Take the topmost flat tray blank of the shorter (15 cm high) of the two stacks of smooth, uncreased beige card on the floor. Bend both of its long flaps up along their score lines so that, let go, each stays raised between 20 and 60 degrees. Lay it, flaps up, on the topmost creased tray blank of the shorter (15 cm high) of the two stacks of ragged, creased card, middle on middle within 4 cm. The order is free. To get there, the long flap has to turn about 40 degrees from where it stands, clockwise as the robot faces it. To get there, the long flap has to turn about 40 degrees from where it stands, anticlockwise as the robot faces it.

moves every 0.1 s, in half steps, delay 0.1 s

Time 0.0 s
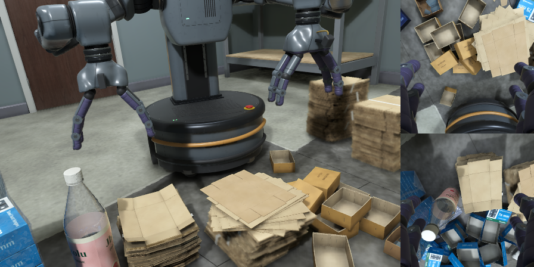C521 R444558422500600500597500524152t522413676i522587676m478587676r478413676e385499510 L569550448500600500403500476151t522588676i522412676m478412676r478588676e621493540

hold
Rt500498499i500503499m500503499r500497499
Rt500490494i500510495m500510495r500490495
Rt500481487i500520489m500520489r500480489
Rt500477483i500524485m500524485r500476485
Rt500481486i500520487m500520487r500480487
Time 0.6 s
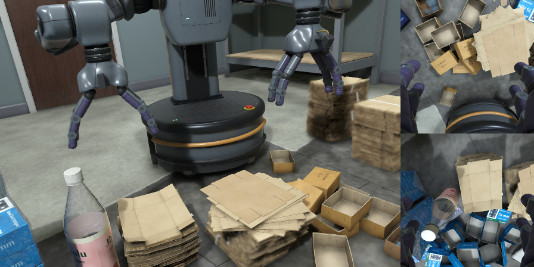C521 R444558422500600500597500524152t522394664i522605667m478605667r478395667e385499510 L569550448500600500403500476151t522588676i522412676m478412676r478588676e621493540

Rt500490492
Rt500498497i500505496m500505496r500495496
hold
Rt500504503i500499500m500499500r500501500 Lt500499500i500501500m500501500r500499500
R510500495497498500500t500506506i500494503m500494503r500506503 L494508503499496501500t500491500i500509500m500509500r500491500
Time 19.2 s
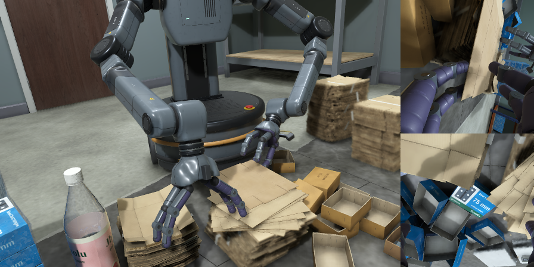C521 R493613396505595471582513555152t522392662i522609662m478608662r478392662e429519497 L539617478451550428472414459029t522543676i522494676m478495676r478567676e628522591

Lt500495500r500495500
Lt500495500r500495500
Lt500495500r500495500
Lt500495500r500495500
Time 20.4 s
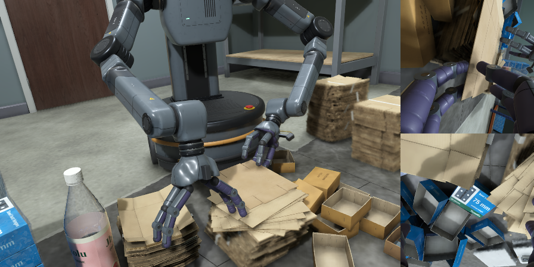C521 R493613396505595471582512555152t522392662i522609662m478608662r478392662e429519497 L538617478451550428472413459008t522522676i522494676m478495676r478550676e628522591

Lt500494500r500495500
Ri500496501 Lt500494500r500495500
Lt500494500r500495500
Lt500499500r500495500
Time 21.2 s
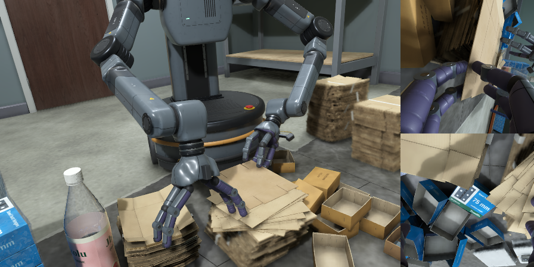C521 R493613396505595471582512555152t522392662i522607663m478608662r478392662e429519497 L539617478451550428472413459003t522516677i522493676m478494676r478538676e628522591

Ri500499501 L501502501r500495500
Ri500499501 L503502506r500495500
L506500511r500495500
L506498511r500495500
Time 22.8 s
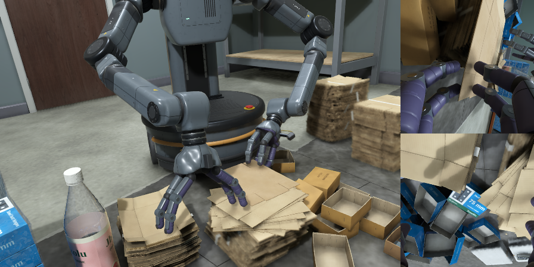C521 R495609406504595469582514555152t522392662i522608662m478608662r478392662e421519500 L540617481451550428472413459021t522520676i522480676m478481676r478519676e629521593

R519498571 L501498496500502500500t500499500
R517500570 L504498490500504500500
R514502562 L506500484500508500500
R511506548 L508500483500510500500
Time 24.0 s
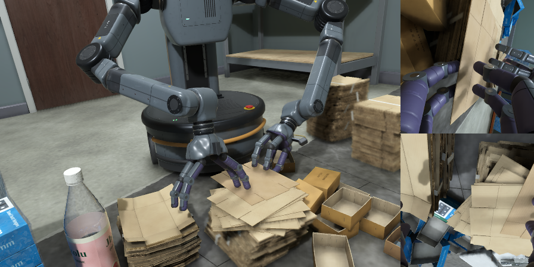C521 R501612427505595470582513556152t522392662i522608662m478608662r478392662e413523506 L544617472440550437465413464018t522519676i522481676m478481676r478519676e632505566

hold
Li500502500r500499500
Ri500501500 L502500504t500496500i500506500m500504500r500495500
L503500506
L503500506t500496500i500506500m500504500r500495500
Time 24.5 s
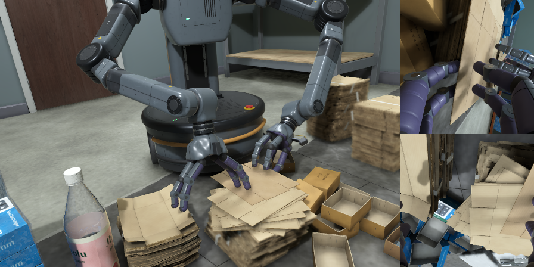C521 R501612427505595470582513556152t522392662i522609662m478608662r478392662e413523506 L544617472440550437465413464013t522517676i522484676m478483676r478516676e632505567

Lt500496500i500506500m500505500r500495500
Ri500499501 Lt500496500i500506499r500495500
Ri500498501 Lt500496500i500507499m500505500r500495500
Lt500496500i500502499m500505500r500494500
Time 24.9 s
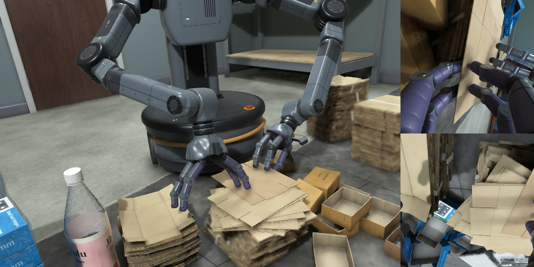C521 R501612427505595470582513556152t522392662i522610662m478608662r478392662e413523506 L545617473440550437465413464002t522512676i522490676m478488676r478511676e633505567

L499498499501502499500t500501500m500505500r500499499
Ri500497501 L497488497500502494500t500496498i500508496m500506497r500493496
L494476497499502486500t500492496i500515493m500513493r500487493
Ri500498501 L491464495499504477500t500488494i500520491m500517491r500481491
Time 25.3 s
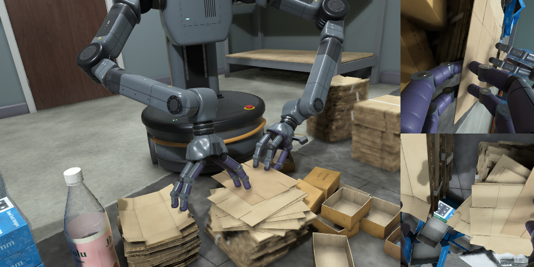C521 R501612427505595470582513556152t522392662i522609662m478608662r478392662e413523506 L544615472441552438462415465000t522511675i522492675m478490676r478509676e634503567

L487454493500506470500i500517492
L483450492503506470500i500515493m500515493r500484493e509456481
L480450490506506470500t500489495e503462476
L477452487511504470500e497462462
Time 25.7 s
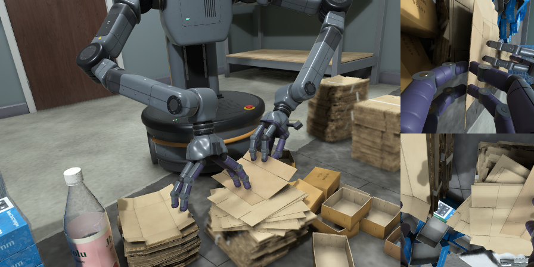C521 R501612427505595470582513556152t522392662i522609662m478608662r478392662e413523506 L542605471451564440443425466000t522510675i522494674m478492675r478508675e635495564

L474454484516500471500e489462450
Ri500498501 L470456483517500472500e480466441
L468460482516500474500e473472437
L472470486512500478500e474480446
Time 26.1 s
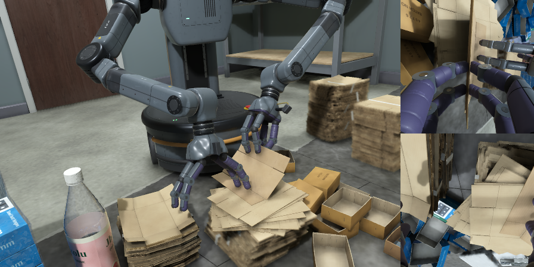C521 R501612427505595470582513556152t522392662i522609662m478608662r478392662e413523506 L536596468466579449428443459000t522510675i522494674m478492675r478508675e631488552

L480478490509500484500
L490486493505500491500
Ri500497502 L497494497500500497500
hold
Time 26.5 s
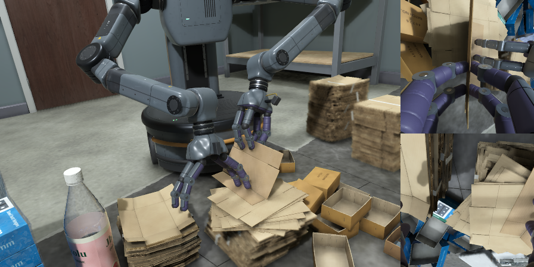C521 R501612427506595471582512556152t522392662i522609662m478608662r478392662e413523506 L533592466475585454423453456000t522510675i522494675m478492675r478508675e628486546

hold
R491488486i500496502 L506506500500500500500
R485474472i500495502 L511518500500500497500
R487464467i500498501 L515532495503500494500t500488495i500514494r500483492
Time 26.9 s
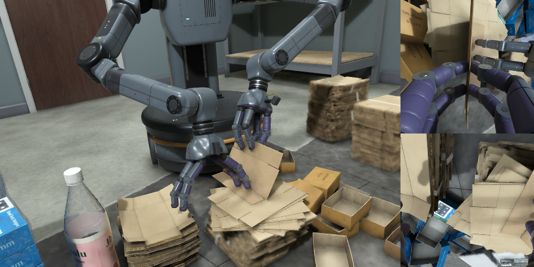C521 R499611425505595470582513556152t522392662i522607663m478608662r478392662e413522505 L533594466475585454423454456000t522510675i522494674m478492675r478508675e628486546

R489464471i500501499 L515542492507500490500
R487462472i500503499 L509546484509500484500
R491460478 L499542477509500481500
R494466489 L493532480509500484500
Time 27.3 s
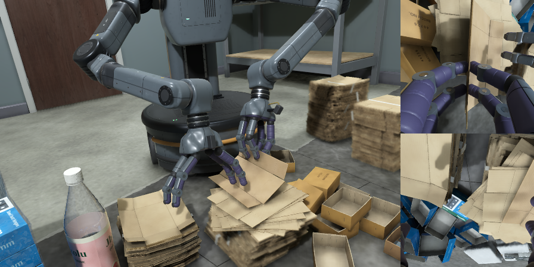C521 R497602418505595470582514556152t522392662i522608663m478608662r478392662e412519503 L536603463483589458419463454000t522509675i522494675m478492675r478507675e622489539

R498474496 L495522487507500487500
R500486500 L498512493504500493500
R500496500
hold
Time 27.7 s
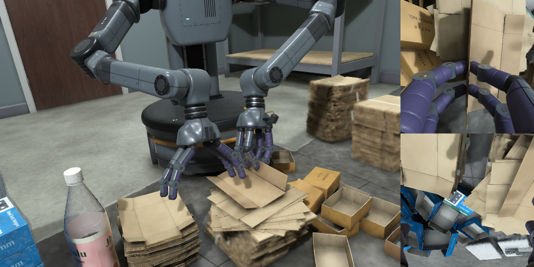C521 R496598417505595470582514556152t522392662i522609662m478608662r478392662e411518503 L535607461490592462417472453000t522509675i522494675m478492675r478507675e618491535

hold
R510502509503502500500t500496497i500504498m500505498r500495498 L504500501493500510500t500491495i500511495m500510495r500487494e516496515
R521504519507502501500t500494494i500507496m500508496r500492496 L507504504487500520500t500497499i500504499m500504499r500496499
R534506528510502501500 L512506505484500526500t500501500i500499500m500499500r500501500
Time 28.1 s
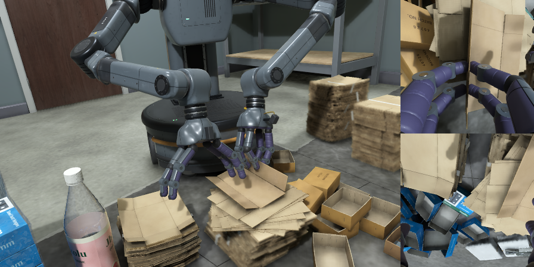C521 R498598419504596471582513555152t522390660i522611662m478611661r478389661e413518502 L536607461485590459418466454000t522510675i522494675m478492675r478508675e621491539

R541506535511504502500t500497497i500504498 L510506507486500528500t500502500i500498500m500498500r500502500
R544508541513504501500 L510506507486500528500t500503500i500497500m500497500r500503500
R544508541513504501500 L512504505485500525500t500504500i500496500m500496500r500504500
R543510539514504502500 L514496508491500516500t500512500i500486500m500488500r500513500
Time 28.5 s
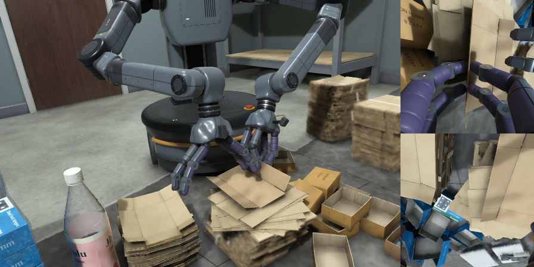C521 R507600427503598480584509554152t522386656i522616659m478615659r478385659e420521501 L537609462468580450427445459003t522513676i522491675m478489675r478511676e628494549

R544508538514504502500 L520484513t500513500i500483501m500485501r500516500
R546508539513504501500 L536468525e530466533
R546508539513504501500 L551456539e540454551
R544510541513504501500 L556454549t500503500i500497500e542454563
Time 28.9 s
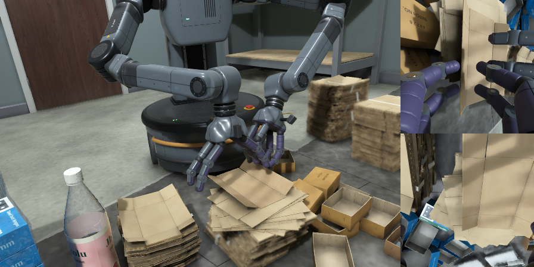C521 R517602436501599490585504552152t522386656i522616659m478615659r478385659e428523500 L544603466464577448430441460031t522525676i522475676m478475676r478526676e635488557

R540510537513504501500 L556460557500500500500e541456573
R537514531510504501500 L555462561m500499500e534458575
R532518524507502501500 L555462561
R525522520 L555462561
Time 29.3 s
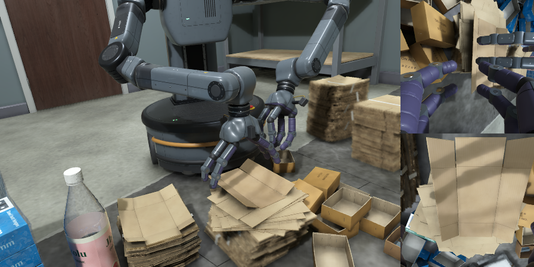C521 R525605444500600498587501550152t522386656i522616659m478615659r478385659e436524500 L556594479465577447430441460035t522527675i522473676m478473676r478527676e643479575

R518524513 L552464559e519480601
R513524509500500500500 L540472548
R512524508 L530482536
R510520507 L516490518
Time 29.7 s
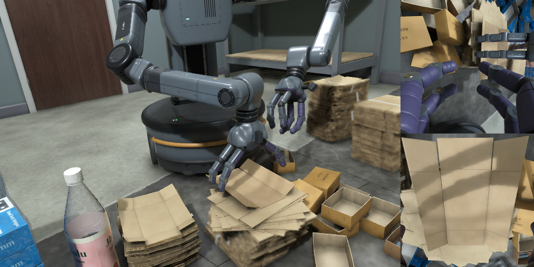C521 R529610447500600500587501550152t522386656i522616659m478615659r478385659e440526501 L567587490465577447430441460035t522527675i522473676m478473676r478527676e646475594

R507514504
R504506501
hold
hold
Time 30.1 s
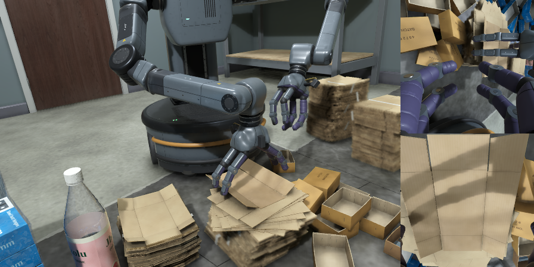C521 R531613448500600500587500550152t522386656i522616659m478615659r478385659e441527501 L568586492464577447430441460035t522527675i522473676m478473676r478527676e646475595

R493500499500502500500
R487502496
R486502495501502499500
R488502495501502499500
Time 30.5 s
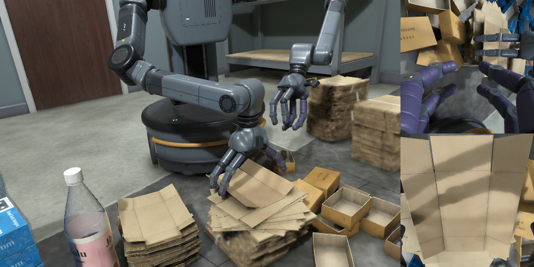C521 R529613447500600500587500548152t522386656i522616659m478615659r478385659e439527502 L568586492464577447430441460035t522527675i522473676m478473676r478527676e646475595

R493500496500502500500
hold
hold
hold
Rt500510509i500491505m500490505r500510505
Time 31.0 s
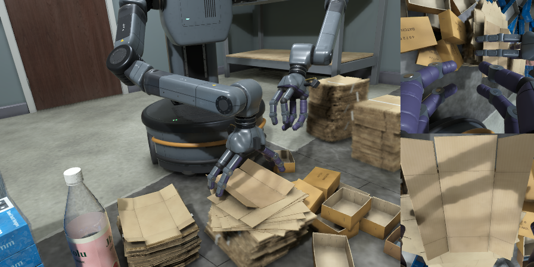C521 R528613446500600500588500548152t522386656i522616659m478615659r478385659e439527502 L568586492464577447430441460035t522527675i522473676m478473676r478527676e646475595

R500502500t500514512i500487508m500487508r500513508
Ri500488507m500487508r500513508
Rt500511508i500491506m500490507r500510507
Rt500509506i500488507m500487508r500513508
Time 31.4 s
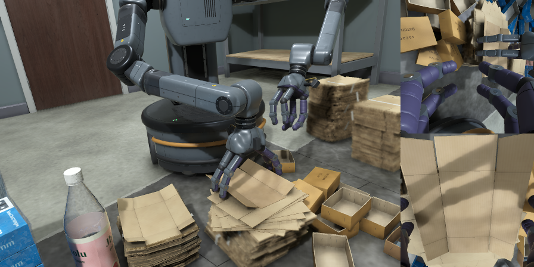C521 R528614446500600500588500548152t522400669i522603667m478601668r478399668e439527502 L568586492464577447430441460035t522527675i522473676m478473676r478527676e646475595

Rt500509506i500486509m500488508r500512508
Rt500509505i500487507m500488506r500512506
Rt500497498i500499500m500498501r500502501
Rt500500499i500496501m500494502r500506502
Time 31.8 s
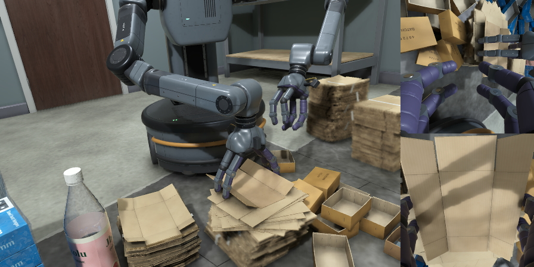C521 R528613446500600500588500548152t522407673i522593673m478593673r478407673e439527502 L568586492464577447430441460035t522527675i522473676m478473676r478527676e646475595

Rt500500499r500506502
Rt500502500i500495502m500494502
R500504500 L500498500
hold
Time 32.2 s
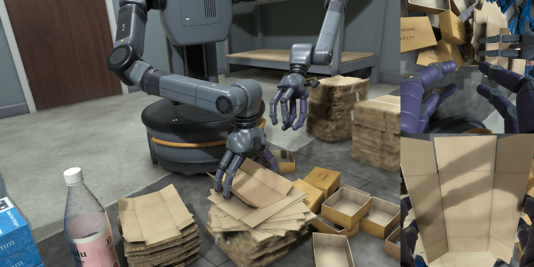C521 R528613446500600500588500548152t522407672i522590674m478589674r478409674e439527502 L568586492464577448430441460035t522527675i522473676m478473676r478527676e646475595

R501504501t500502501i500496502m500495502r500506503
hold
hold
Rr500505502
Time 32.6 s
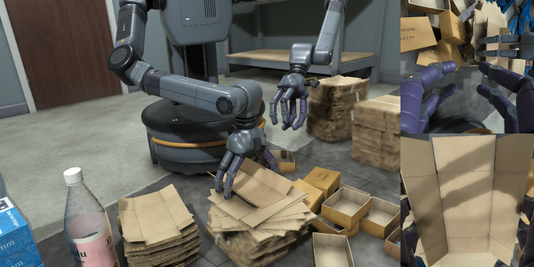C521 R528614447500600500588500548152t522409673i522588675m478588675r478411675e439527502 L568586492465577447430441460035t522527675i522473676m478473676r478527676e646475595

R497502500
hold
R500500500
hold
